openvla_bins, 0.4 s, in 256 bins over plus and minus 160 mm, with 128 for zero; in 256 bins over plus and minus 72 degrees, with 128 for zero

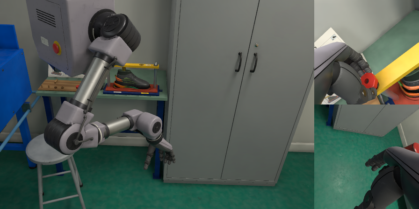R -8 242 1173, -18 95 26, 62 -10 78, 96, tips 15 -12 123, 26 105 124, 5 106 125, -16 106 122, -40 102 103. L -315 -289 1820, -4 86 51, -7 51 -86, 28, tips 16 -26 124, 22 -69 125, 5 -69 125, -12 -41 58, -27 -38 54. Base. Camera 1691, 4 -86 -51

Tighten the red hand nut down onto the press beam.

128 128 128 128 128 128 255 128 128 128 128 128 128 128 128 128 128 128 128 128 128 128 128 129 127 125 199 170 36 128 132 130 128 126 129 128 126 129 128 126 126 128 127 126 128 128 128
